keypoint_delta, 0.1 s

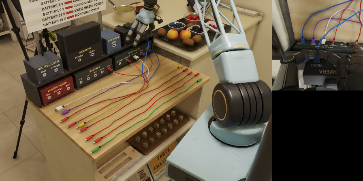R 41 662 1452, -14 99 9, -69 -3 -73, 0, tips 0 -13 159, 30 107 170, 0 8 161, -30 107 170. Camera 832, 0 59 81, 100 0 0

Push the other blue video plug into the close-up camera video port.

R495498502500501501500501501t500511493i500498502m500482488r500497501
